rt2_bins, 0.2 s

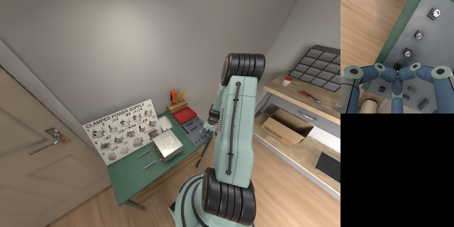R 270 -334 28, -1 1 -100, 100 0 -1, 4, tips 0 -10 132, 9 5 132, -8 5 132. Base. Camera 34 165 769, 56 -39 -73, -57 -82 0

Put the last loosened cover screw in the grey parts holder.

0 127 130 121 128 128 128 255 128 128 128 128 128 128 128 128 128 128 128 128
